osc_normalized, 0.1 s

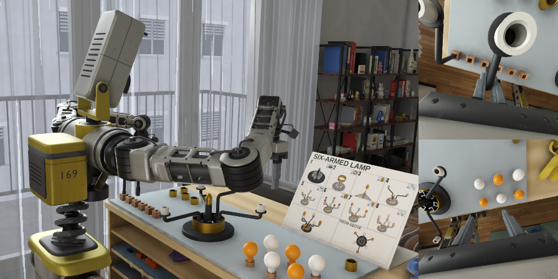R 390 -350 267, 0 0 -100, 3 -100 0, 60. L 360 299 137, -4 -1 -100, 9 -100 1, 11. Base. Camera -500 -1215 613, 61 77 -18, 79 -62 3

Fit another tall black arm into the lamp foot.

[0.000, 0.000, 0.000, 0.000, 0.000, 0.000, -0.10, 0.016, -0.123, 0.018, 0.006, -0.003, 0.194, 0.99, 0.000, 0.000, 0.000]
